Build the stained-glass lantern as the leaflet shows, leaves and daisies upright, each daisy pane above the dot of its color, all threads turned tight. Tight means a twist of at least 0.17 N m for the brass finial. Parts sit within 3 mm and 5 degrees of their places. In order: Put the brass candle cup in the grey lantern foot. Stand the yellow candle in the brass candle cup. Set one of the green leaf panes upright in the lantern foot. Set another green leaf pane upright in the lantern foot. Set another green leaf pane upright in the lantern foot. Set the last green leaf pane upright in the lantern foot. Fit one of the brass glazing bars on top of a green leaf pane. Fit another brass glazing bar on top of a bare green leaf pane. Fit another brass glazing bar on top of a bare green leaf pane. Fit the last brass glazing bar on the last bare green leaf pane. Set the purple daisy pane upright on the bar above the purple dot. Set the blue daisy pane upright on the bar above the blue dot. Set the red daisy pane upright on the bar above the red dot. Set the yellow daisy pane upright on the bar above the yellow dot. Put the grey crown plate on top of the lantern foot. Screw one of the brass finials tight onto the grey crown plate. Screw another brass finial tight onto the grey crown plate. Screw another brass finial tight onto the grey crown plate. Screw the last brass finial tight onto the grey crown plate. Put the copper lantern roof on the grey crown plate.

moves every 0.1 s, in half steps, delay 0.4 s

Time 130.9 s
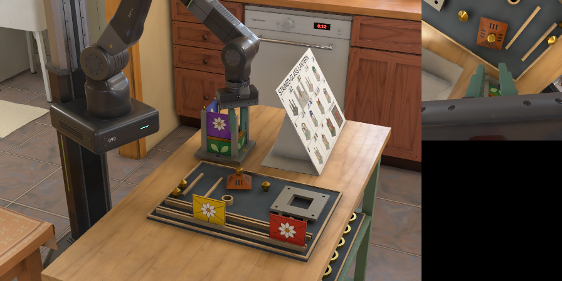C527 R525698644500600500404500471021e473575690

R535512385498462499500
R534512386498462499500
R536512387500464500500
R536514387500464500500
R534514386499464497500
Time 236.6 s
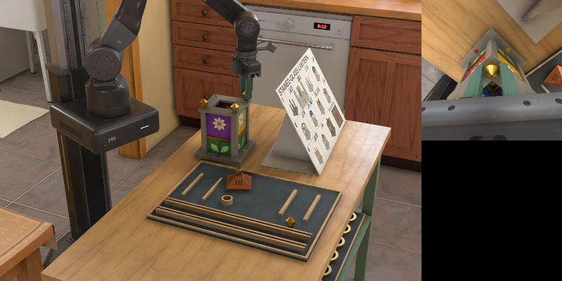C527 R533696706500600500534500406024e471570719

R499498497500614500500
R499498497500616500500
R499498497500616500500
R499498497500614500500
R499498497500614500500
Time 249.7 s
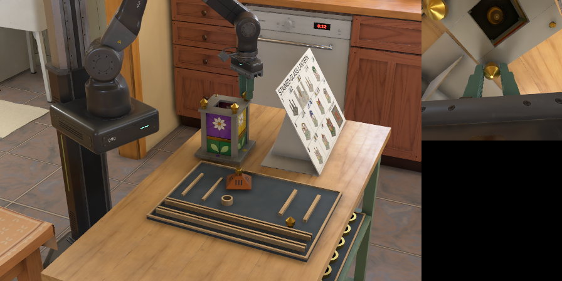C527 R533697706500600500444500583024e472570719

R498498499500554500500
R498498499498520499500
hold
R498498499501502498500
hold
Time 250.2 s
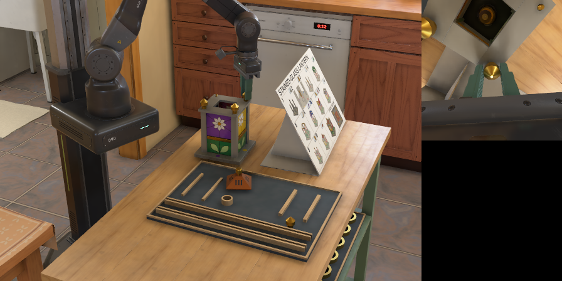C527 R533697706500600500472500596025e472570719

hold
R498498499500502500513
hold
hold
hold
R498494499
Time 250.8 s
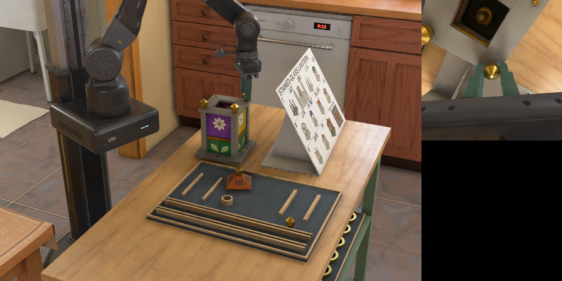C527 R534697706500600500476500597024e471570719

R497470497500498500500
R496446494500494500503
R495446479500482500500
R493462458500464500500
R490482434500442500500
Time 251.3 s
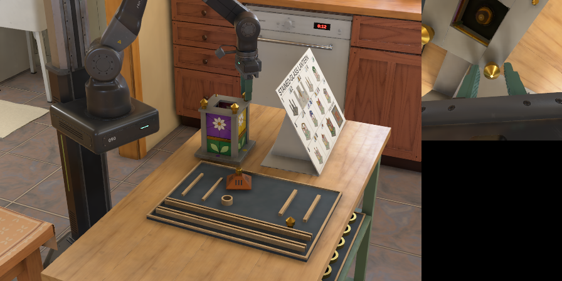C527 R534696706500600500477500597037e471570719

R487494413500424500500
R486498400500410500500
R488500394500402500500
R493506392500400500500
R499512392500400500500
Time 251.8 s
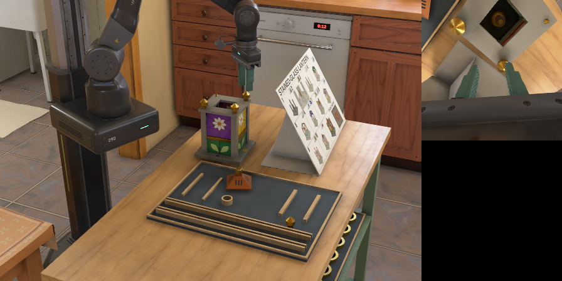C527 R532686698500600500452500587040e464567715

R507518393498400499500
R513524396498398499500
R519528398498398499500
R524530400500400500500
R528534401500400500500
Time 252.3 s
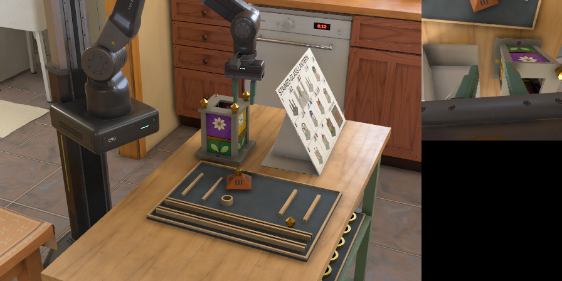C527 R530687669500600501402500518040e468569703

R531538400498400499500
R532540401498400499500
R534540402498398499500
R538542403499398497500
R540544404501400498500
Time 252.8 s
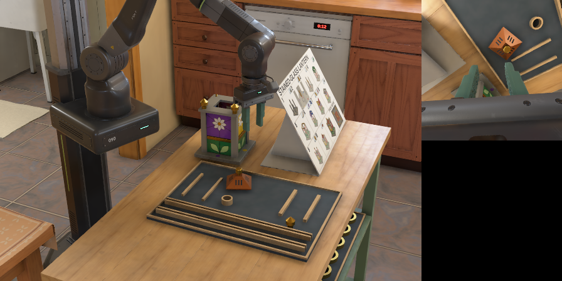C527 R536695642500600501427500432040e479579687

R538544403500400500500
R538544403498400499500
R537542407499404497500
R534540412499410497500
R529536426498424499500
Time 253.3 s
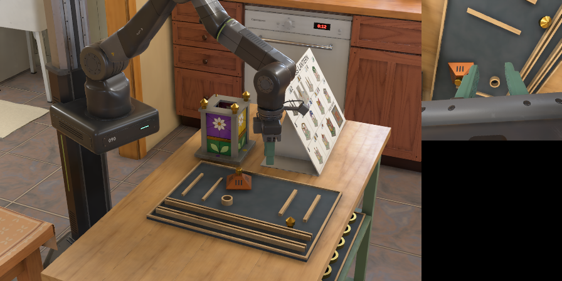C527 R546707615500600501511501401040e491598670

R524534445498442499500
R514536469499464497500
R505538487499484497500
R499524497
hold
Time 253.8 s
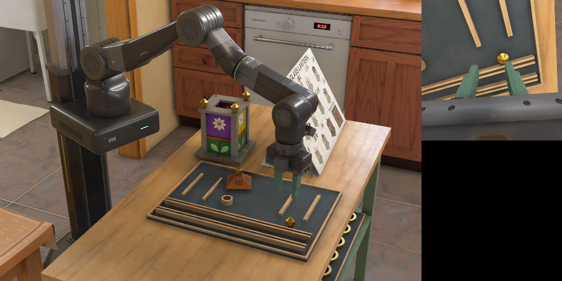C527 R555719590499600501582501442040e499624655

hold
R499496502500500500500
hold
hold
hold
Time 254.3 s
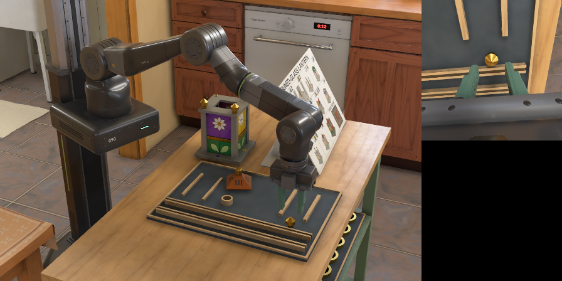C527 R557726586500600500590500457040e501633651

hold
hold
R499498502
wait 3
R497520501
R497540503
R497544503
R497532501
R497524501
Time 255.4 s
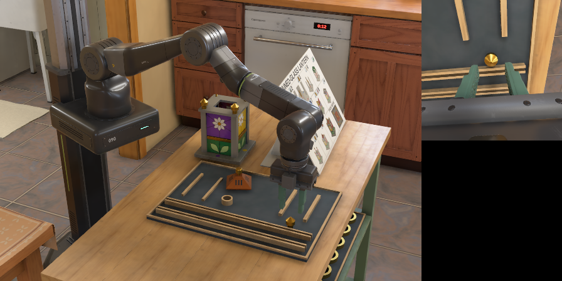C527 R558726586500600500590500457040e501634651

R497522501500500500460
R499514502
hold
hold
hold
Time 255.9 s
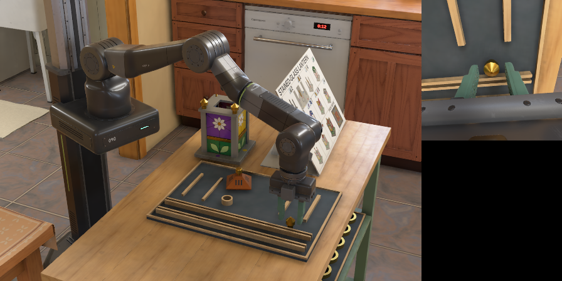C527 R557735586500600500590500457040e502638651

hold
R497492501
R494468509500496500500
R489444522500490500500
R480432552498478499500
R469436580500468500500
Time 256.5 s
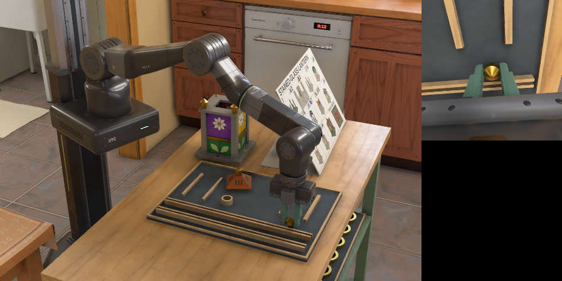C527 R558737586500600500590500457024e502640650

R461434599500460500500
R459436604502456501500
R458434606502456501500
R458434606500456500500
R458434606500456500500
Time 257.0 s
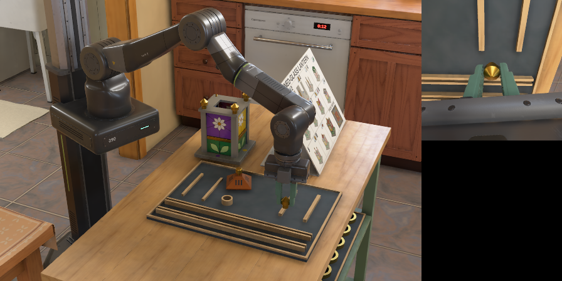C527 R554725597500600500596499471024e499620657

R458436606501456503500
R458436606501456503500
R458438606502454501500
R458442608500454500500
R457446610500454500500
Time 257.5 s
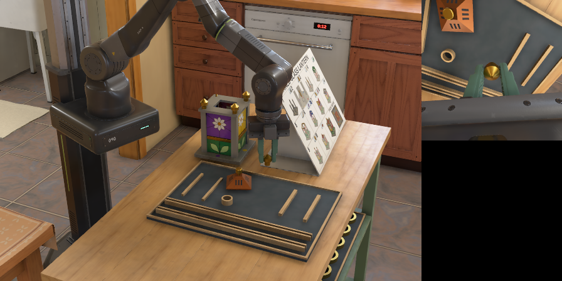C527 R543708625501600499599499512024e489592675

R458448612502452501500
R457454614502452501500
R455462615502452501500
R454470617502452501500
R454482617502450501500
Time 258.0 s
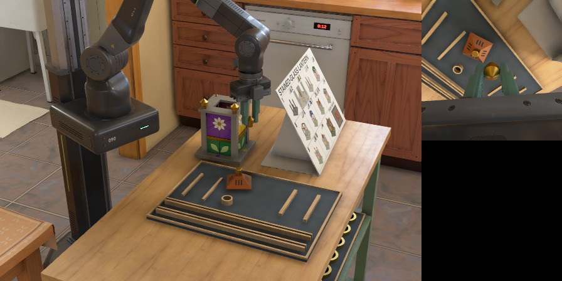C527 R532692654500600499586500552024e474574695

R456494618500450500500
R455506620500450500500
R457514616502452501500
R462516601502458501500
R470518581502466501500
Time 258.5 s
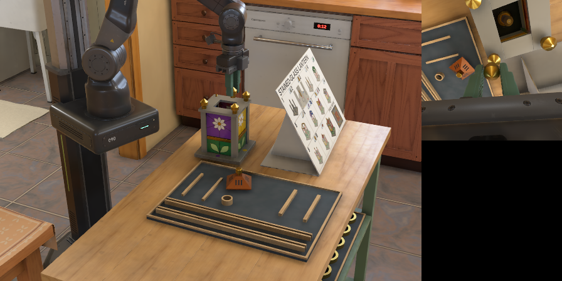C527 R521683685500600500554500584024e456563711

R482530551502478501500
R491538522502490501500
R500526506
R500508500
hold
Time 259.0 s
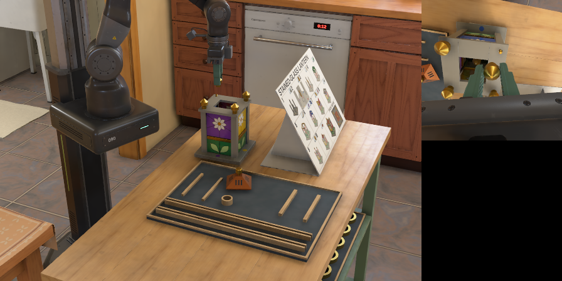C527 R510687713500600499516501599024e447561720

hold
hold
hold
R499500497
hold
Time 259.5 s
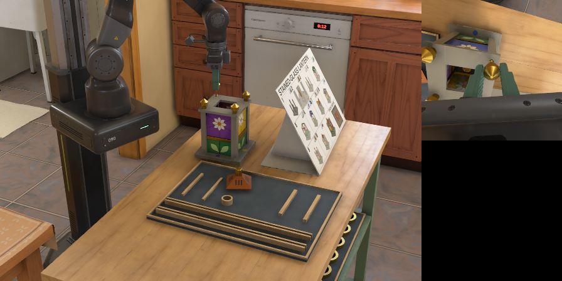C527 R510692716500600500512500599024e451562722

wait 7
R498508499
R498516499
R498518499
R499516497500506500500
R501510498500548500500
R500502500500592500500
R500500500500614500500
R500500500500618500500
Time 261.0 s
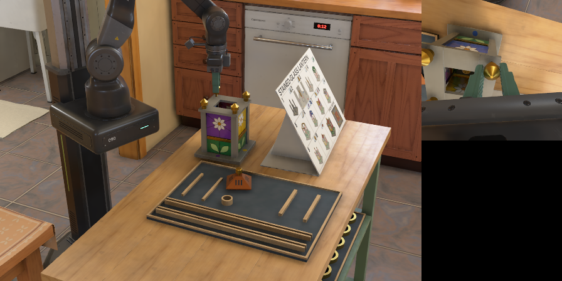C527 R509695716500600500512500599024e454563722

R501500498500618500500
R501500498500620500500
R501500498498620499500
R501500498500618500500
R499500497500618500500
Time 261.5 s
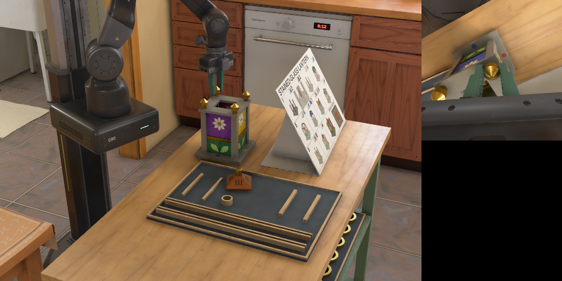C527 R510696716500600500578500562024e455563722

R499500497500618500500
R499500497500618500500
R499500497500618500500
R499500497500618500500
R499500497500620500500
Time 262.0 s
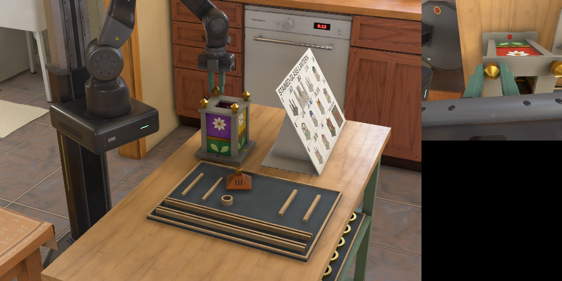C527 R510696716500600500591500458024e455563722

R499500497500620500500
R499500497500618500500
R498500499500618500500
R498500499500618500500
R498500499500618500500
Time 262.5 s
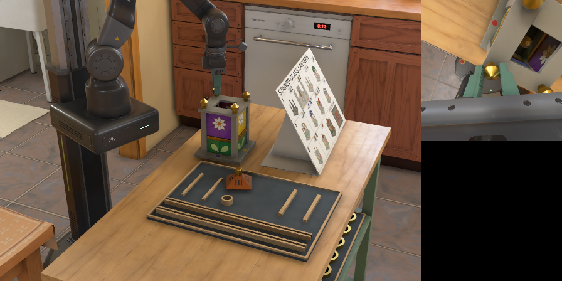C527 R510696716500600500504500400024e455563722

R498500499500620500500
R498500499500620500500
R498500499500618500500
R498500499500618500500
R498500499500618500500
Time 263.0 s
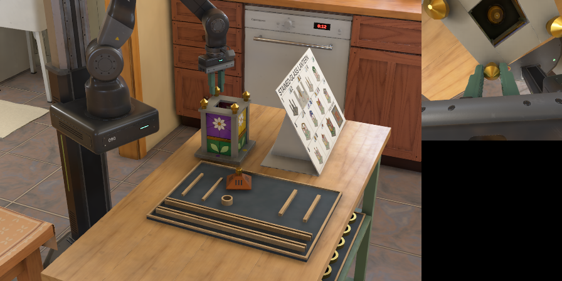C527 R510696716500600500408500461024e455563722

R498500499500620500500
R498500499500612500500
R500500500500570500500
hold
R500500500500504500500
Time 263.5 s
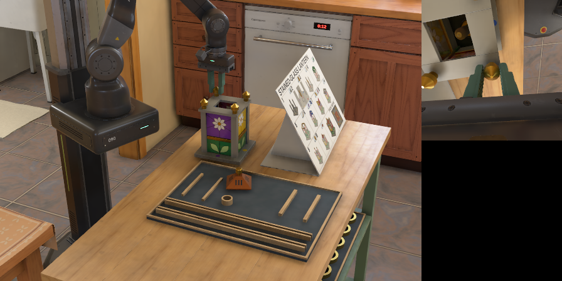C527 R510696716500600500417500556024e455563722

hold
hold
R501500498500500500510
hold
hold
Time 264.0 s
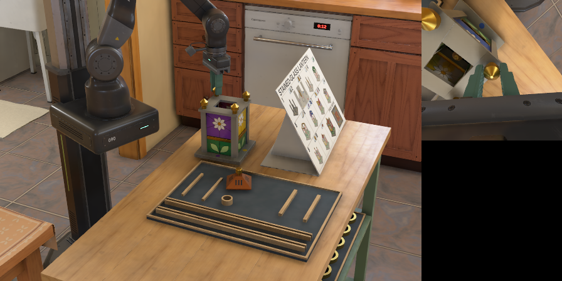C527 R509696716500600500457500590024e455563722

hold
R498500499
hold
R498500499501490498500
R498498499501450498500
R498496499500408500500
R498496499500388500500
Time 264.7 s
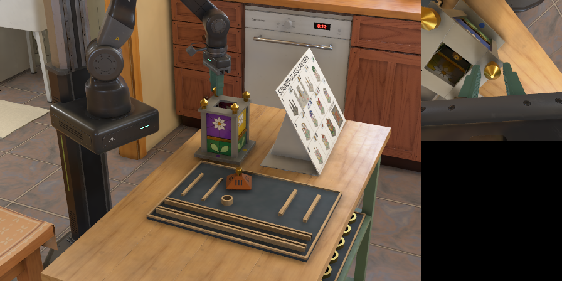C527 R510697716500600500458500591034e455563722

R498498499500384500500
R498500499500384500500
R498500499500384500500
R499500497500382500500
R499498497500382500500
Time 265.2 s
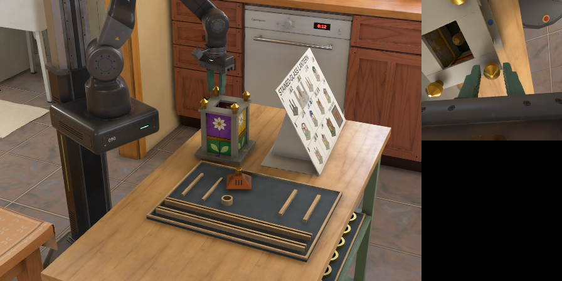C527 R510696716500600500416500554034e455563722

R498498499500384500500
R498498499500384500500
R498500499500382500500
R500500500500382500500
R500500500500384500500
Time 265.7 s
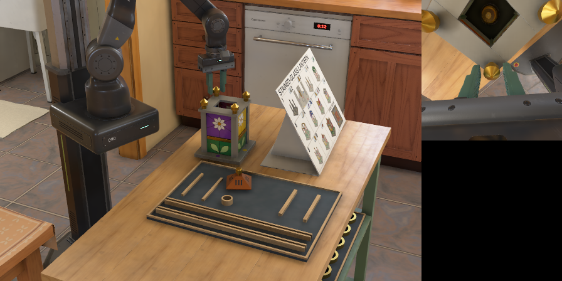C527 R510696716500600500413500450034e455563722

R498500499500384500500
R498498499500382500500
R499498497500382500500
R499500497500384500500
R498500499500384500500
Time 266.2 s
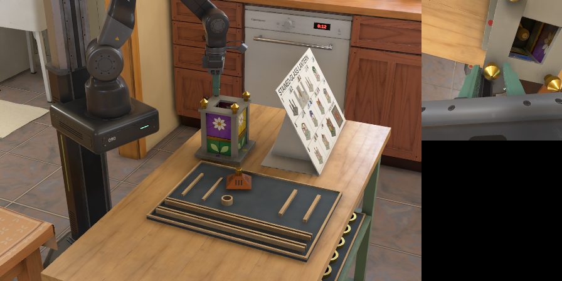C527 R510696716500600500504500400034e455563722

R498498499500382500500
R498498499501382498500
R498500499501384498500
R498500499500392500466
R498500499500430500500
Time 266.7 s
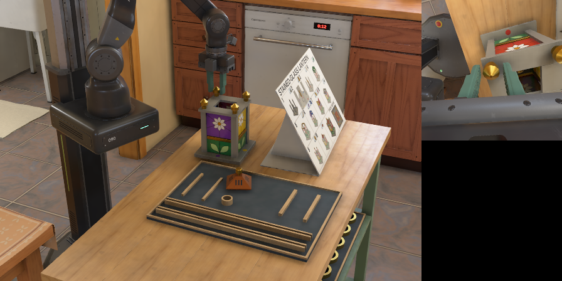C527 R510696716500600500590500457034e455563722

hold
hold
hold
hold
R498498499500508500500
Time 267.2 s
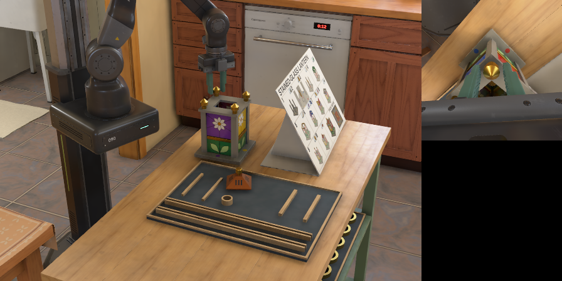C527 R510696716500600500588500548034e455563722

R498498499500546500500
R498498499500590500500
R498498499500610500500
R498498499500614500500
R498498499500616500500
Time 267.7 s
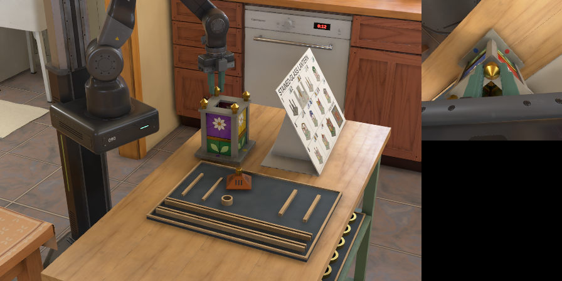C527 R510696716500600500588500547024e455563722

R498498499500616500500
R498498499500614500500
R498498499500614500500
R498498499500614500500
R498498499500616500500
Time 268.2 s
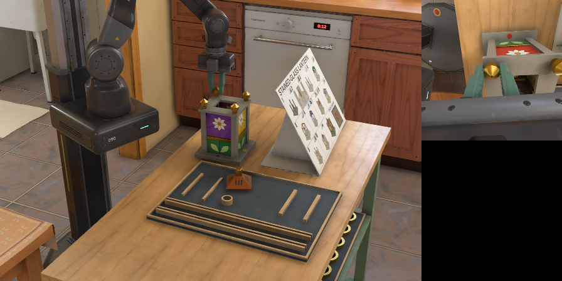C527 R510696716500600500589500455024e455563722

R498498499500616500500
R498498499500614500500
R498498499500614500500
R498498499500614500500
R498498499500616500500
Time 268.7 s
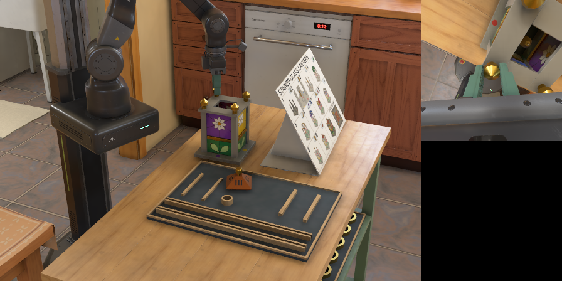C527 R510696716500600500504500400024e455563722

R498498499500616500500
R498498499500614500500
R498498499500614500500
R498498499500616500500
R498498499500616500500
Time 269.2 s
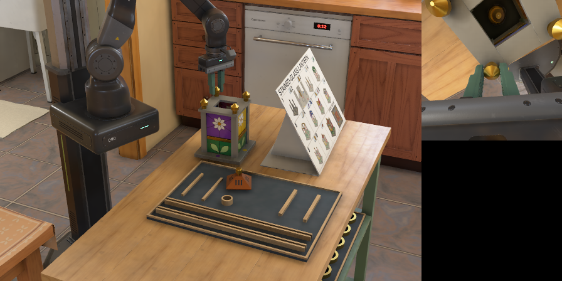C527 R510696716500600500409500458024e455563722

R498498499500614500500
R498498499500606500500
R498498499500568500500
hold
R498498499500504500500
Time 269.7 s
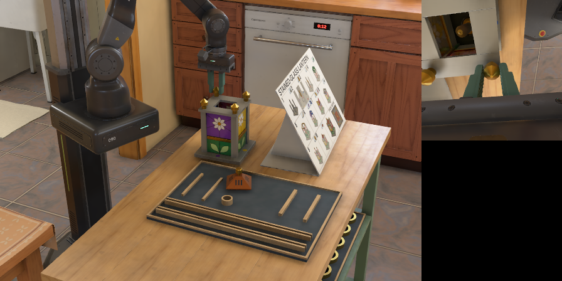C527 R510696716500600500413500550024e455563722

hold
hold
hold
hold
hold
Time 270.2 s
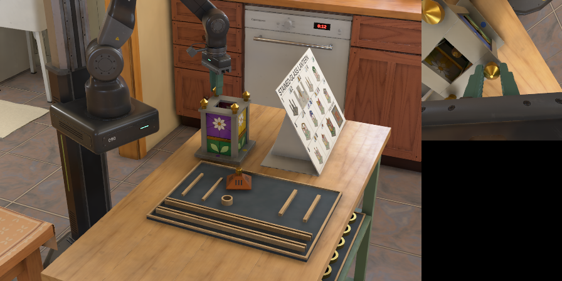C527 R510697716500600500449500586024e455563722

hold
hold
R498498499500500500510
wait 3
R498498499500474500500
R498498499501428498500
R498498499501396498500
R499500497500384500500
R499500497500382500500
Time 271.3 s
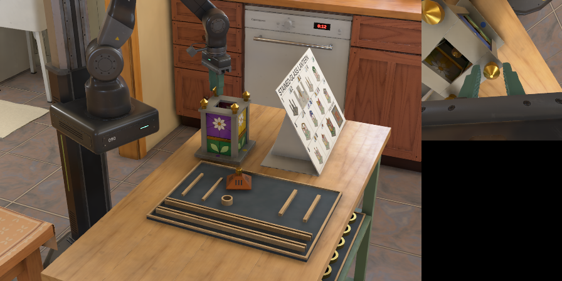C527 R510696716500600500447500585034e455563722

R498500499500384500500
R498498499500384500500
R498498499500382500500
R498500499500382500500
R498500499500384500500
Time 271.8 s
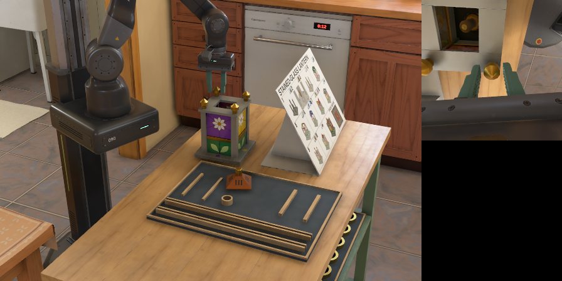C527 R510696716500600500401500515034e455563722

R498500499500384500500
R498498499500382500500
R498498499500382500500
R499498497500384500500
R499500497500384500500
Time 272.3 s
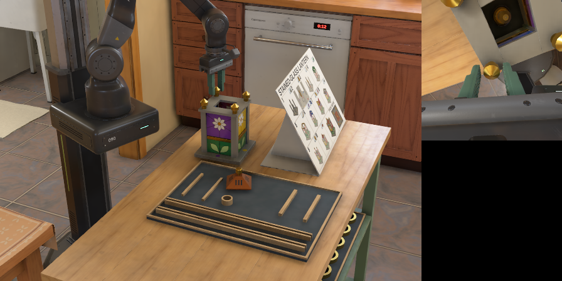C527 R510696716500600500441500419034e455563722

R498500499500382500500
R498500499500382500500
R498498499500384500500
R498498499500384500500
R500500500501384498500
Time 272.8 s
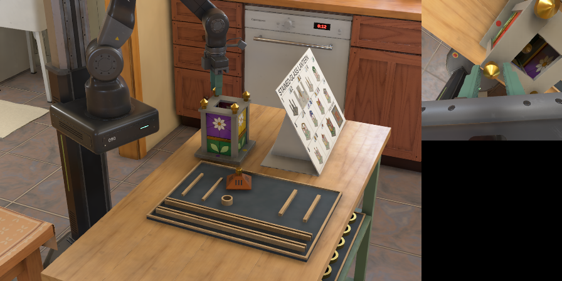C527 R509696716500600500544500410034e455563722

R500500500501382498500
R498500499500382500500
R498498499500410500466
R499498497500456500500
hold
